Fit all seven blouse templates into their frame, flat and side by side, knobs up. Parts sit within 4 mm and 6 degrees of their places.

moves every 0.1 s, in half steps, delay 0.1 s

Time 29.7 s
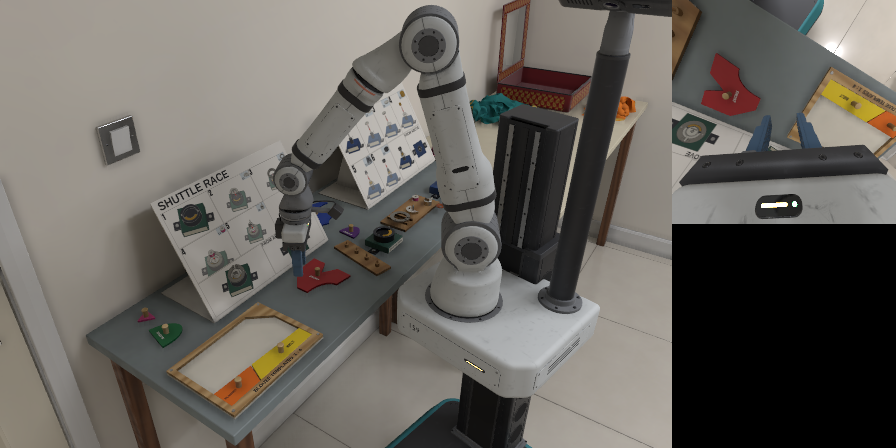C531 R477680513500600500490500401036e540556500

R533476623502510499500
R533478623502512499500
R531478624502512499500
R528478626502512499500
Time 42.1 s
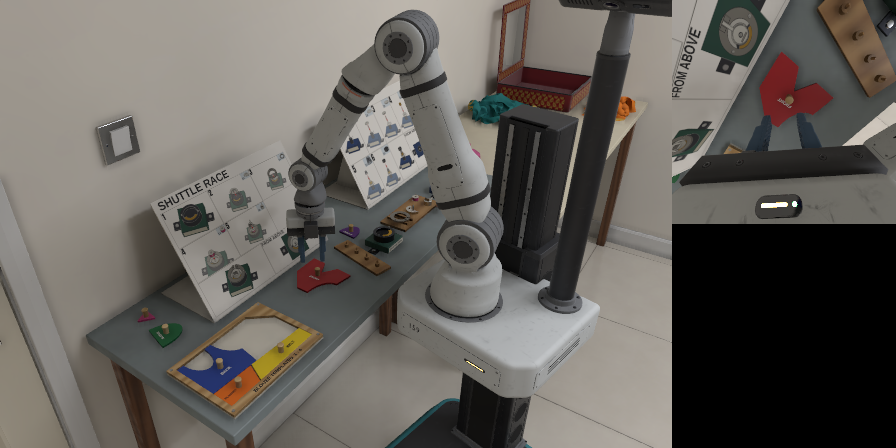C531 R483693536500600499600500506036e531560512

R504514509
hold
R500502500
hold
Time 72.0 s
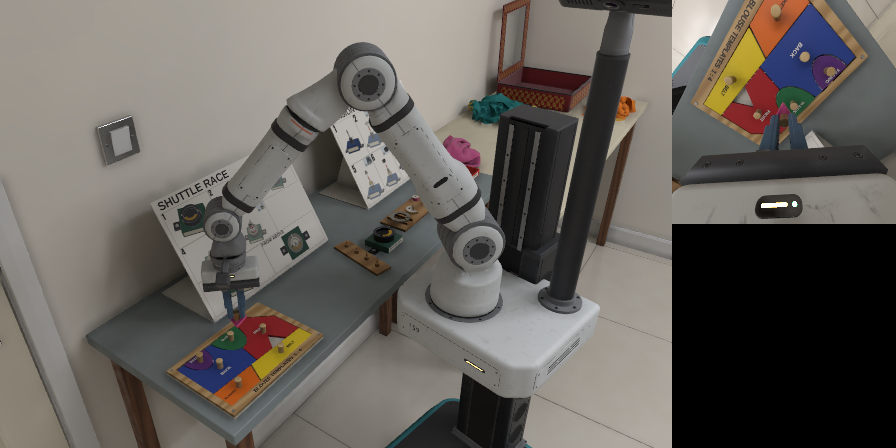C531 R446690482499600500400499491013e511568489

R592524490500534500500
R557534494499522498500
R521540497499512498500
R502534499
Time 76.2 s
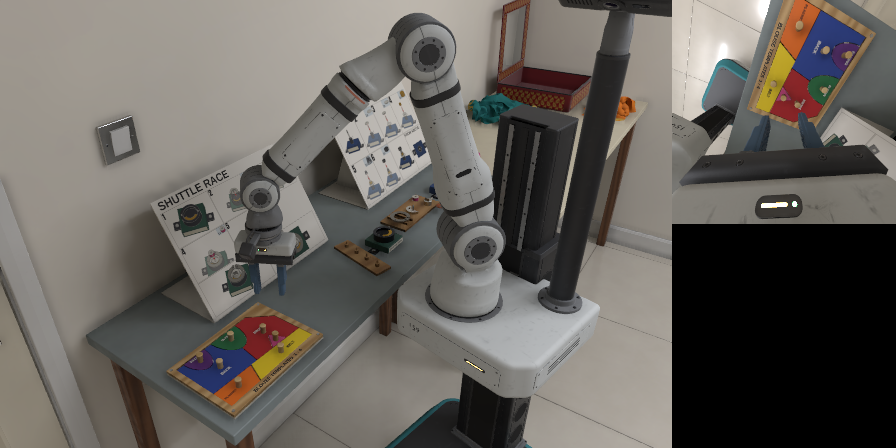C531 R463674480500600500401500514040e534557490

hold
hold
hold
hold
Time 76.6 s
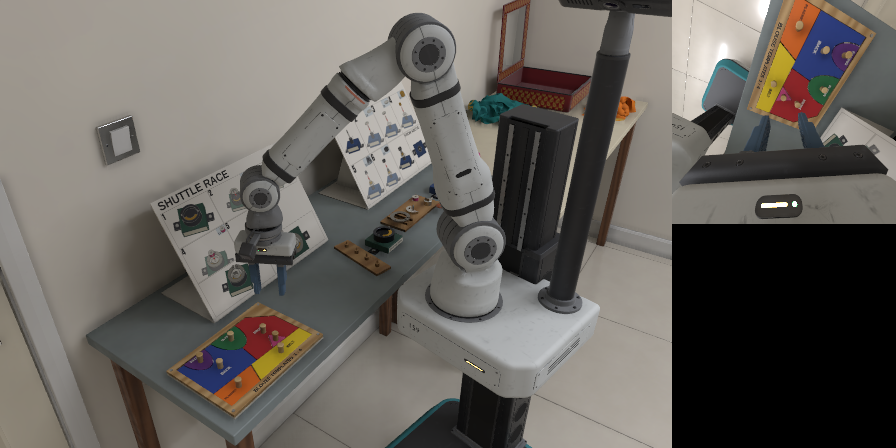C531 R463674480500600500401500514040e534557490

done
